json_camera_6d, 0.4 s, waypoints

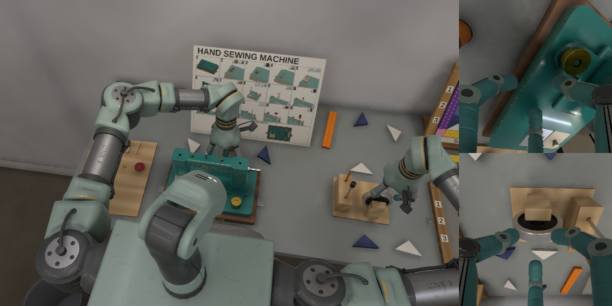R 441 104 1032, 1 44 90, -78 -56 28, 43, tips 0 -30 147, 25 15 147, -26 15 147. L -17 25 1159, -4 72 69, 79 45 -42, 47, tips 0 31 147, 28 -16 147, -27 -16 147. Base. Camera 1047, 1 -56 -83
{"right": {"position": [0.441, 0.104, 1.032], "rotation": [-0.628, 0.703, -0.334, -0.778, -0.562, 0.280], "gripper": 0.043, "thumb": [0.000, -0.030, 0.147], "index": [0.025, 0.015, 0.147], "middle": [-0.026, 0.015, 0.147]}, "left": {"position": [-0.017, 0.025, 1.159], "rotation": [0.609, -0.531, 0.589, 0.792, 0.446, -0.416], "gripper": 0.047, "thumb": [0.000, 0.031, 0.147], "index": [0.028, -0.016, 0.147], "middle": [-0.027, -0.016, 0.147]}, "base": [0.000, 0.000, 0.000]}

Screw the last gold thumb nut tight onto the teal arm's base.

{"right": {"position": [0.440, 0.104, 1.031], "rotation": [-0.628, 0.704, -0.333, -0.778, -0.562, 0.280], "gripper": 0.043, "thumb": [0.000, -0.030, 0.147], "index": [0.026, 0.015, 0.147], "middle": [-0.026, 0.014, 0.147]}, "left": {"position": [-0.006, 0.011, 1.169], "rotation": [0.609, -0.532, 0.589, 0.792, 0.446, -0.417], "gripper": 0.048, "thumb": [0.000, 0.032, 0.147], "index": [0.028, -0.016, 0.146], "middle": [-0.027, -0.016, 0.147]}, "base": [0.000, 0.000, 0.000]}
